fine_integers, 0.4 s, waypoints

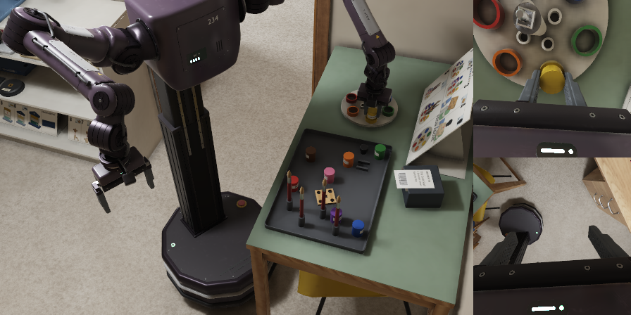R 424 -418 429, 0 0 -100, 0 -100 0, 110. L 312 550 52, -7 11 -99, 86 51 -1, 35. Base. Camera 1310 -626 1447, -59 35 -73, 57 82 -8
42439,-41843,42944,31415,15,-24,11000,31239,55019,5177,-14925,-26299,-873,3461,0,0,0

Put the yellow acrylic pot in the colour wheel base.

42459,-41849,42941,31421,14,-7,11000,31213,54976,5187,-14931,-26300,-886,4846,0,-4,-1
